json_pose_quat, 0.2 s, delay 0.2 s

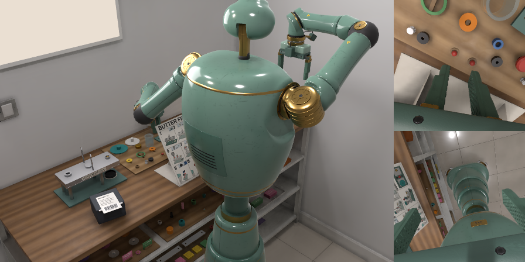R 347 26 539, 0 0 -100, 0 -100 0, 110. L 85 627 150, 2 -10 -99, 95 30 -1, 26. Base. Camera -935 -833 1113, 58 66 -48, 74 -67 -3
{"right": {"position": [0.347, 0.026, 0.539], "rotation": [0.000, 1.000, 0.000, 0.000], "gripper": 0.110}, "left": {"position": [0.085, 0.627, 0.150], "rotation": [0.040, 0.591, 0.805, -0.035], "gripper": 0.026}, "base": [0.000, 0.000, 0.000]}

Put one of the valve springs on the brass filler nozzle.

{"left": {"position": [0.197, 0.627, 0.115], "rotation": [0.065, 0.540, 0.838, -0.043]}}
